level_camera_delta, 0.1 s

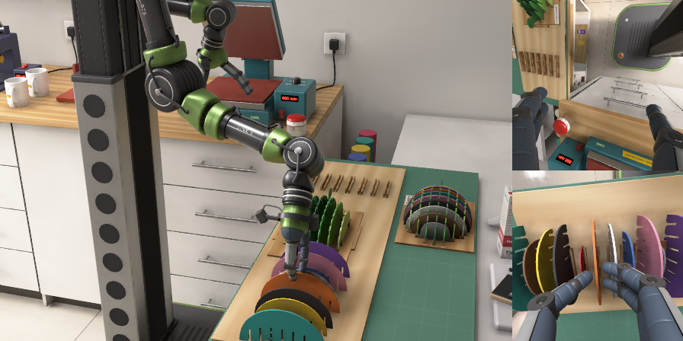R 68 762 1221, 0 100 0, 29 0 96, 13, tips 0 -15 146, 12 15 146, -12 14 147. L -101 599 1926, 29 95 -9, -91 31 28, 126, tips 0 75 145, 12 -74 147, -12 -74 147. Base. Camera 859, -1 40 92, 100 2 0

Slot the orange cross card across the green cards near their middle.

R500505500500500500501t500500500i500501500m500501500 L500500500500500500500 B500500500
